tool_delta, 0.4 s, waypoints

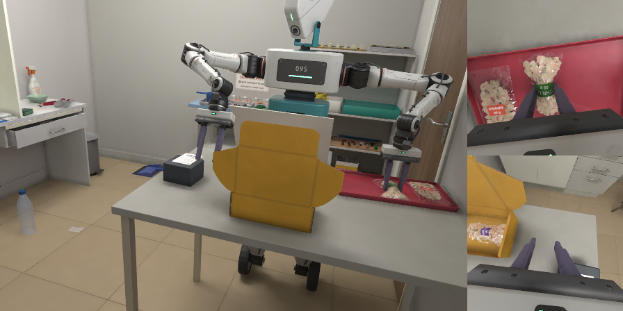R -68 391 1069, -15 87 -47, -95 0 30, 50. L 648 511 1175, 0 100 -4, -98 0 21, 42. Base. Camera 531, 2 33 94, 100 -6 0

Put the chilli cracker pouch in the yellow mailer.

R500500500 L500500500500500500481 B500500500
